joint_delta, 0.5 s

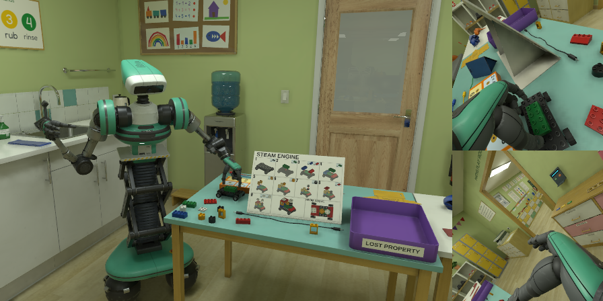R joints -3 19 75 135 99 -81 55, 326 -402 388, 56 82 -9, 82 -57 1, 96, tips 15 -12 123, 21 106 124, 4 106 125, -13 107 122, -28 104 102. L joints 4 45 1 121 20 -81 62, 479 359 73, 9 -13 -99, -78 -63 1, 52, tips 15 -1 124, 15 -92 125, 6 -43 74, -10 -40 65, -21 -39 59. Torso joints 217. Base. Camera 2024 -366 655, -89 40 -23, 41 91 1

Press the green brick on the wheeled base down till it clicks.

L648498400392465430467501t501500500i500500500m500499499r500499501l500500500 B500500500
